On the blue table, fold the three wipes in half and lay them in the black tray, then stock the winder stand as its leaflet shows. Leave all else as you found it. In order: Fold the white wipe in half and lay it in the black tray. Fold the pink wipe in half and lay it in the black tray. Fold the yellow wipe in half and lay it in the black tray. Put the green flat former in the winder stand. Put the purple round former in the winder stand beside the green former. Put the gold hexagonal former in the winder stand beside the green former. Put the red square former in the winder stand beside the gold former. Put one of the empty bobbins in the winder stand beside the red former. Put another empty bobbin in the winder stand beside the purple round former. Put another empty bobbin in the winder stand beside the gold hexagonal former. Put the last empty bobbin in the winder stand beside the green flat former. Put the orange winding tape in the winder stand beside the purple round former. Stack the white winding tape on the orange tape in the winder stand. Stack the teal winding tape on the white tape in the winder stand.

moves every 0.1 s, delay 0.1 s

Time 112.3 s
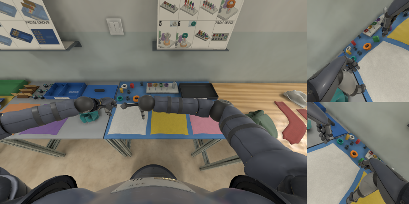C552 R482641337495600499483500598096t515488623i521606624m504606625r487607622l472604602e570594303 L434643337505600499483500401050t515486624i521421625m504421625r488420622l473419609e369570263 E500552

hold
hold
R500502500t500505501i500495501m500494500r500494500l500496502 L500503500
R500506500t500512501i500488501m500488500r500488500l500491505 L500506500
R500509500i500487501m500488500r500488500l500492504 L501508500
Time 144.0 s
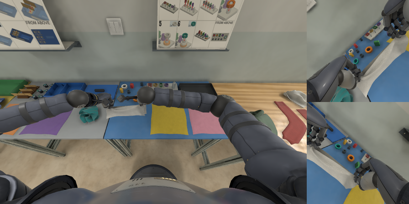C552 R482628337495600499482500598000t518546621i522559626m504557625r488552621l473554609e570589306 L435631335505600499483500401000t512456621i522449626m504443626r487453622l472451609e367567261 E500552

R500499500
hold
hold
hold
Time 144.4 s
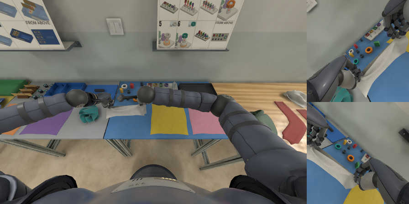C552 R482627337495600499482500598000t518546621i522559626m504557625r488552621l473554609e570588306 L435631335505600499483500401000t512456621i522449626m504443626r487453622l472451609e367567261 E500552

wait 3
B500500496
B500500488
B500500477
R502500500 B500500466
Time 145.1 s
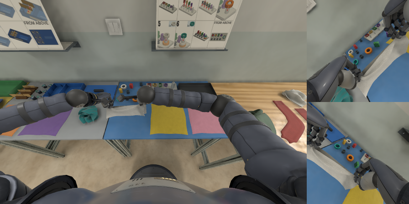C552 R482627337495600499482500598000t518546621i522559626m504557625r488552621l473554609e570589306 L435631336506600499483500401000t512456621i522449626m504443626r487453622l472451609e367567261 E500552

L502500501 B500500456
R502500500500501500500 Lt506478489 B500500447
B500500440
R501499500 B500500434
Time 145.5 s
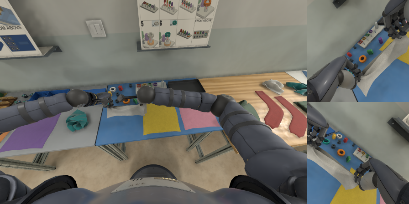C552 R482627337495600499483500599000t518546621i522559626m504557625r488552621l473554609e570589306 L435631336506600499483500401000t512456621i522449626m504443626r487453622l472451609e367567261 E500552

L501499500 B500500429
Lm500511495 B500500425
R501500500 L501500500500501500500 B500500423
B500500423
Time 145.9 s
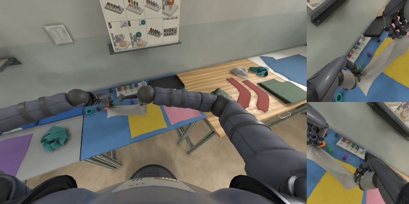C552 R483627337495600499483500599000t517546621i522559626m504557625r488552621l473554609e570588306 L435631336505600499483500401000t512456621i522449626m504443626r487453622l472451609e367567261 E500552

B500500425
B500500428
B500500431
Lt506478489 B500500437
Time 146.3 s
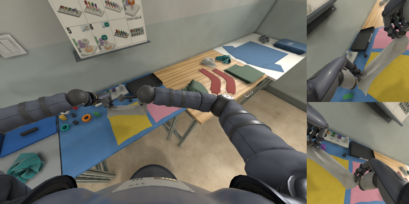C552 R483627337495600499483500599000t517546621i522559626m504557625r488552621l473554609e570589306 L435631336506600499482500402000t512456621i522449626m503444626r487453622l472451609e367567261 E500552

B500500445
L499499499 B500500453
B500500462
R499500499 B500500472
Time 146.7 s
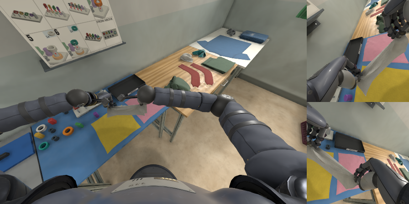C553 R482627337495600499483500599000t517546621i522559626m504557625r488552621l473554609e570589306 L435631336505600498482499402000t512456621i522449626m503444626r487453622l472451609e367567261 E500552

B500500483
R499500500 L498500499500499500500 B501500493
B508500499
B520500501
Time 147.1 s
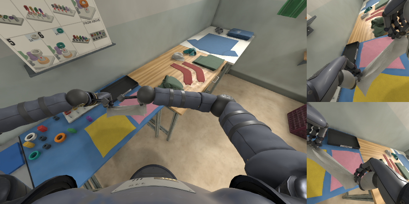C552 R482627337495600499483500599000t517546621i522559626m504557625r488552621l473554609e569589306 L435631336505600499483500402000t512456621i522449626m503444626r487453622l472451609e367567261 E500552

B534500501
B546500501
B554500500
R500501502 B558500500
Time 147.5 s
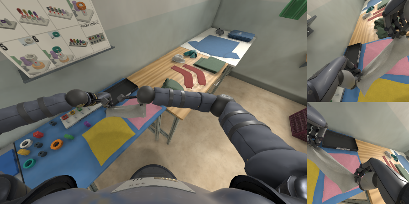C552 R482627337495600500483500599000t517546621i522559626m504557625r488551621l473554609e570589307 L435630336505600499483500401000t512456621i522449626m503444626r487453622l472451609e367567261 E500552

B558500501
B554500501
B546500500
B535500500
